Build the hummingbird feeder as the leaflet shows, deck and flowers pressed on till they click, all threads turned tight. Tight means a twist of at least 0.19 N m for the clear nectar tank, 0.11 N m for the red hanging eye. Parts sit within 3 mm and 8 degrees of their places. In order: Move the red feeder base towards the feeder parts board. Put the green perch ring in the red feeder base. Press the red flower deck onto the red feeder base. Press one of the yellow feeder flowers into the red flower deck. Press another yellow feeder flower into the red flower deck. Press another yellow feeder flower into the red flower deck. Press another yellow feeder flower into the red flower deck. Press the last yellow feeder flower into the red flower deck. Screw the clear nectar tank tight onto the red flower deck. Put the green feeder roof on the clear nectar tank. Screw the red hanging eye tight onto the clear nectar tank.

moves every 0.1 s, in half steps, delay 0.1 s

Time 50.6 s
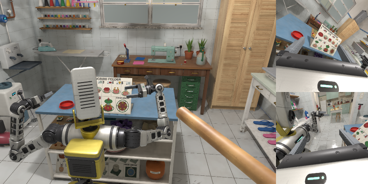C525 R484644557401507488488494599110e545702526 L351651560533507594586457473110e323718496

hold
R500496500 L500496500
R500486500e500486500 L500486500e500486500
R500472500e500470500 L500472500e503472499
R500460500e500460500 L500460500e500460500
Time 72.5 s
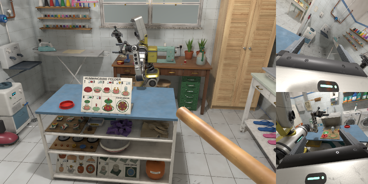C525 R439612898516507401402494484110e461674949 L441619765405507530524457587110e506686740

B569500494
B570499494
B571499494
B572500494
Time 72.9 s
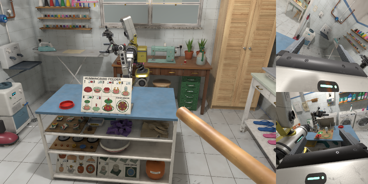C525 R409612901514507401401494486110e432674952 L410619769405507531525457587110e473686743

B573500494
B572500495
B571500495
B570499494
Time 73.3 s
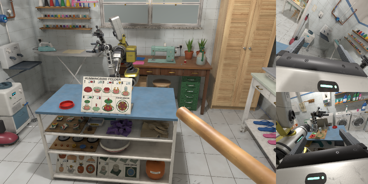C525 R378612906512507401401494487110e401674956 L376619773406507533527457586110e439686746

B568499494
B566500494
B563500495
B560500495
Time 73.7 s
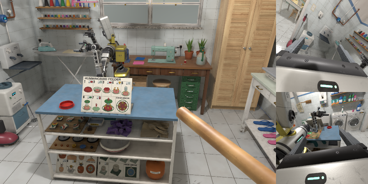C525 R348612911511507401401494489110e373674961 L344619778406507535528457586110e407686750

B557500496
B553500496
B549499496
B544499496
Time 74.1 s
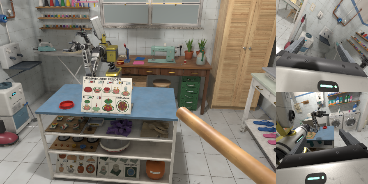C525 R323612915509507401401494490110e349674965 L317619782407507536530457585110e380686753

B540500497
B535500497
B529500497
B524500498
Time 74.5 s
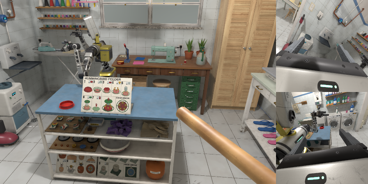C525 R306612918508507401401494491110e332674968 L299619786407507537530457585110e361686756

B518500499
B513500499
B507500499
hold
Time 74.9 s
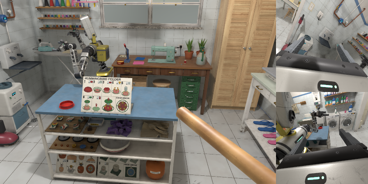C525 R298612920508507401401494492110e324674970 L290619788408507537531457585110e352686758

hold
hold
B501500505
B501500516
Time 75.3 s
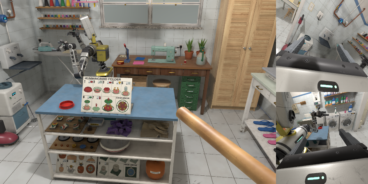C525 R298612920508507401401494492110e324674970 L290619788408507537531457585110e351686758

B500500528
L501500498 B500500539
R501500498 B500500550
L501500498 B500500559
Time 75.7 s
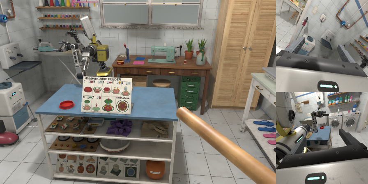C525 R294612913515507401401494484110e316674965 L296619781405507530524457587110e360686756

R499500497 B500500565
B500500570
B500500574
B500500576
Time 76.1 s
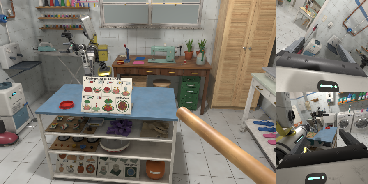C525 R287612895534507406406494465110e299674950 L316619766401507511507457590110e383686754

B500500576
B500500573
L500500500 B500500568
B500500562
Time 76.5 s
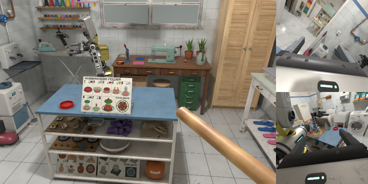C525 R285612872555507417417494444110e283674928 L342619753401507488486457589110e411686757

B500500554
B500500545
B500500535
R499500502 L497500501 B500500523
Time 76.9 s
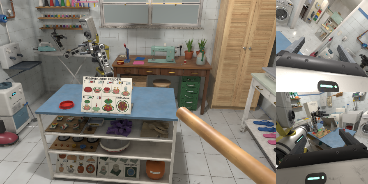C525 R286612856569507428428494431110e275674911 L363619748405507471471457585110e430686764

B500500511
R498500504 L497500501
R499500502
hold
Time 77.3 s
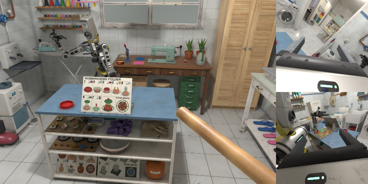C525 R287612852572507431431494428110e273674906 L368619747406507467467457584110e435686766

hold
R500500500 L489520474499500493482
L479540446499498486460
L470548425500498484462
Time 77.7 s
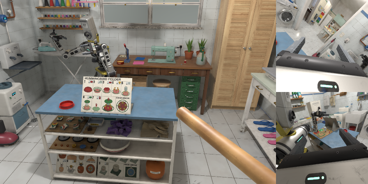C525 R287612852572507430431494428110e273674906 L367620745406509467466458584093e435686766

L466550416499498481460
L465554413498498478469
L466556414498496478500
L470562416500496479500
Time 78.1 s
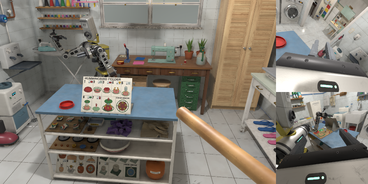C525 R287612852572507430431494428110e273674906 L360632727409522466460464584024e436684766

L471566419499498481500
L471570423497498480500
L472574426498496478500
L473576427498496478500
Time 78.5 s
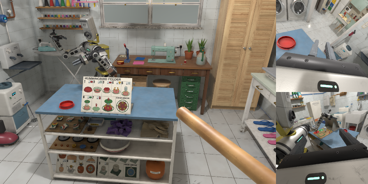C525 R287612852572507430431494428110e273674906 L354646710414536464453471584024e437679763

L474578430497496480500
L477580433499496481500
L476584435500498479500
L477584438498498478500
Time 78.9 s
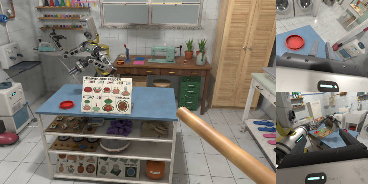C525 R287612852572507430431494428110e273674906 L348664694421549462448480583024e437672759

L481586438497496480500
L483588439497496480500
L481588442498496478500
L481590447499498481500
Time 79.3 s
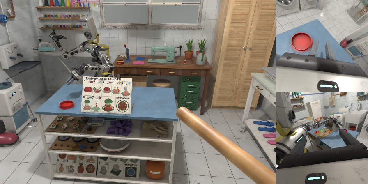C525 R287612852572507430431494428110e273674906 L344684680431560460444489582024e430667753

L482588452499498481500
L487570466500498484500
L491544479498498490500
L495524488498498495500
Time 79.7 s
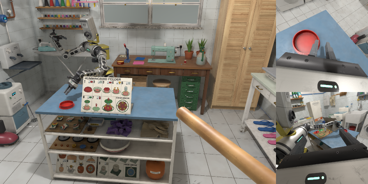C525 R287612852572507430431494428110e273673906 L340702670440569460442498581024e415672751

L497510494
L499502497
hold
hold
